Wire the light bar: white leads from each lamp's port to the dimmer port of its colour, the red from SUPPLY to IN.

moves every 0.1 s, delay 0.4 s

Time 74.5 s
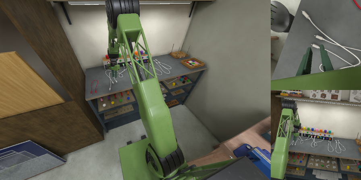C545 R439651439494597475406504535024e481511379

R491512470494493499500
R496509486496498499500
R499504495
R500502499
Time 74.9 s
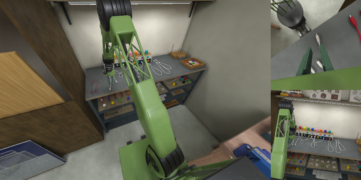C545 R432656415503591458400499491024e471513376

hold
hold
hold
R500508501
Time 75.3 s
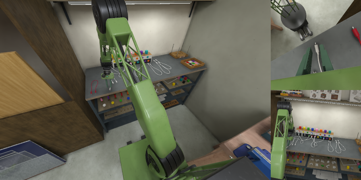C545 R431659411505589455401500489024e468515376

R500515502
R500518502
R501514501500500500476
R500509500
R500505499
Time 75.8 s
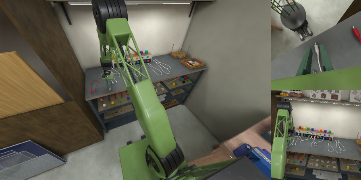C545 R431661412505589455401500489024e467517378

hold
hold
hold
hold
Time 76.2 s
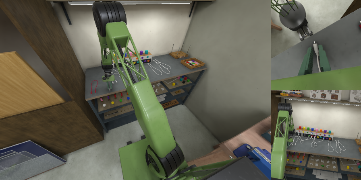C545 R431666412505589454401500489012e466519380

hold
R500487502502501501500
R501473508505502501500
R505467523509510500500
R507472538511520497500
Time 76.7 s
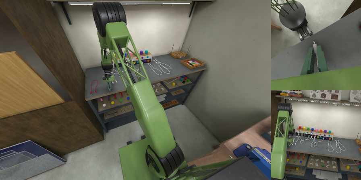C545 R431666412505589455401500489011e466519380

R508481541510528495500
R507489537510531493500
R507495534509532493500
R506496532509533493500
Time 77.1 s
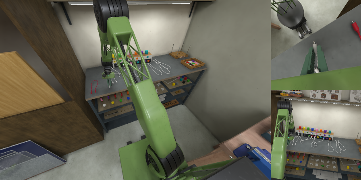C545 R432657417501592461400500496011e471513376

R506498532508534494500
R506498532508534496500
R507498533507534497500
R507497532507534498500
